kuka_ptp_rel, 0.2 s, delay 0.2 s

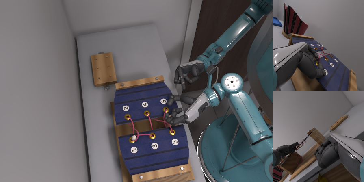R joints -23 27 -18 99 7 28 96, 351 -157 812, 45 89 0, 89 -45 1, 0, tips 21 44 80, 18 47 124, 6 44 74. L joints 36 3 -83 96 134 96 -17, 463 -51 888, 81 -47 -34, -50 -87 0, 14, tips 17 -27 107, 17 -68 108, 6 -44 70. Torso joints 303. Base. Camera 636 326 1674, -11 -51 -85, -97 25 -3

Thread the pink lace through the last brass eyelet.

R: PTP_REL {A1 -0.08, A2 0.05, A3 0.07, A4 0.24, A5 0.02, A6 -0.12, A7 -0.01}
L: PTP_REL {A1 0.23, A2 4.25, A3 -3.68, A4 4.76, A5 -2.73, A6 -1.53, A7 3.30}
L: SET_index({index_x 0.0, index_y 1.3, index_z -0.2})
SET_torso({t1 -0.8})
